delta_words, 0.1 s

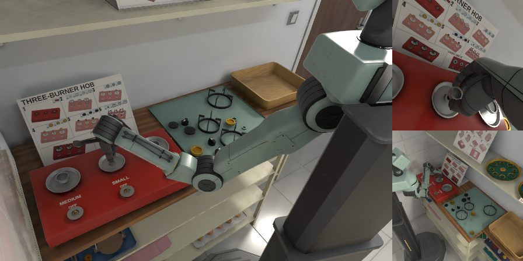R -257 779 732, 1 100 0, -22 0 98, 29, tips 20 32 148, 31 81 150, 8 80 150, -14 52 67. Base. Camera 909, 6 65 76, 100 -9 0

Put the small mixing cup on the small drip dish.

R down 17 near 1 tipaway 0 close 15t501517496i499492498m499491497r500499500
